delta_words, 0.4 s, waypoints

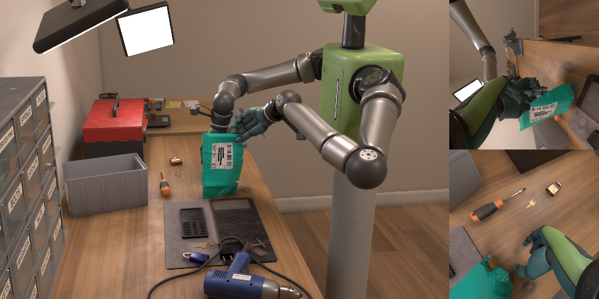R -42 641 1597, 13 83 -55, -50 53 69, 29, tips 15 16 124, 15 78 125, 6 43 74, -10 40 66, -22 39 59. L 45 512 1518, -79 61 3, -12 -12 -99, 0, tips 15 -42 125, 23 -53 127, 5 -54 127, -13 -47 122, -28 -49 110. Camera 706, 0 34 94, 100 0 0

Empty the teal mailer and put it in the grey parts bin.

R right 1 up 25 away 32 tipaway 1 ccw 12 tipleft 10 open 1t500499500i500500500m500500500r500500500l500500500 L right 3 down 2 away 20 tipnear 7 tipleft 2t504466482i495524489m500511494r500500500l500499500
